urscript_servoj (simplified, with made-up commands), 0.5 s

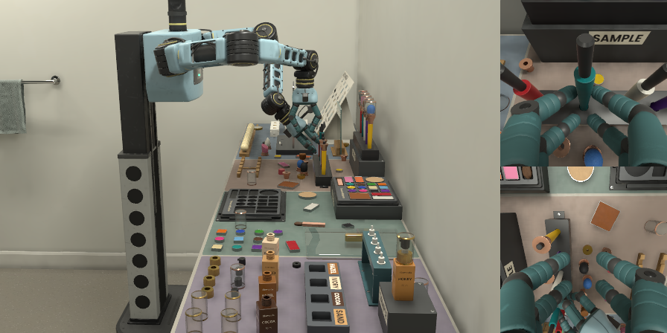R joints 102 36 -107 97 98 -78 -122, 490 -139 1011, 0 0 -100, -100 -1 0, 28, tips 19 -22 131, 19 22 132, -19 22 131, -19 -22 131. L joints 101 3 -135 99 41 -60 -145, 537 16 909, 71 1 -70, 0 -100 -1, 13, tips 19 15 131, 19 -14 131, -19 -11 131, -19 12 131. Torso joints 761. Base. Camera 450 -2092 1424, -7 96 -27, 100 7 -2
right: servoj([1.7729, 0.6351, -1.8731, 1.6882, 1.7070, -1.3695, -2.1331])
right: rq_move(192)
right: set_thumb([0.019, -0.022, 0.131])
right: set_index([0.019, 0.022, 0.132])
right: set_middle([-0.019, 0.022, 0.131])
right: set_ring([-0.019, -0.022, 0.131])
left: servoj([1.7576, 0.0469, -2.3637, 1.7196, 0.7149, -1.0387, -2.5343])
left: rq_move(225)
left: set_thumb([0.019, 0.015, 0.131])
left: set_index([0.019, -0.014, 0.131])
left: set_middle([-0.019, -0.011, 0.131])
left: set_ring([-0.019, 0.012, 0.131])
set_torso([0.761])
set_base([0.000, 0.000, 0.0000])

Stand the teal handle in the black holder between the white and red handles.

right: set_index([0.019, 0.021, 0.131])
left: servoj([1.7336, 0.0399, -2.3740, 1.6993, 0.6962, -1.0335, -2.5243])
left: rq_move(232)
left: set_thumb([0.019, 0.014, 0.131])
left: set_index([0.019, -0.012, 0.131])
left: set_middle([-0.019, -0.012, 0.131])
left: set_ring([-0.019, 0.011, 0.131])
set_base([0.000, 0.000, 0.0002])
